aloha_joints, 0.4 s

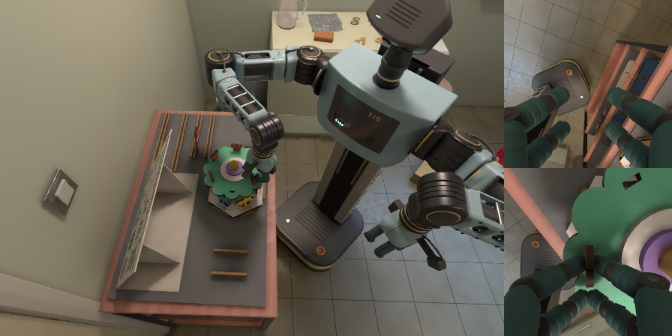R joints 92 44 -85 122 -88 99 -25, 385 -133 177, 2 -8 -100, 22 -97 8, 1, tips 19 -8 130, 19 9 131, -19 6 130, -19 -5 130. L joints 116 68 -85 122 -66 109 34, 359 250 307, 0 0 -100, 91 -41 0, 33, tips 19 25 131, 19 -25 131, -19 -25 131, -19 25 131. Torso joints 732. Base. Camera 717 186 936, -37 -39 -84, -72 69 0
[2.017, 1.180, -1.480, 2.125, -1.147, 1.897, 0.600, 0.30, 0.019, 0.025, 0.131, 0.019, -0.025, 0.131, -0.019, -0.025, 0.131, -0.019, 0.025, 0.131, 1.602, 0.771, -1.479, 2.125, -1.534, 1.727, -0.436, 0.01, 0.019, -0.008, 0.130, 0.019, 0.009, 0.131, -0.019, 0.006, 0.130, -0.019, -0.005, 0.130, 0.732, 0.000, 0.000, 0.000]

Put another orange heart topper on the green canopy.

[2.018, 1.180, -1.479, 2.125, -1.146, 1.898, 0.601, 0.30, 0.019, 0.024, 0.131, 0.019, -0.025, 0.131, -0.019, -0.025, 0.131, -0.019, 0.024, 0.130, 1.604, 0.773, -1.477, 2.126, -1.530, 1.729, -0.438, 0.21, 0.019, -0.021, 0.130, 0.019, 0.021, 0.130, -0.019, 0.017, 0.131, -0.019, -0.018, 0.130, 0.732, 0.000, 0.000, 0.000]
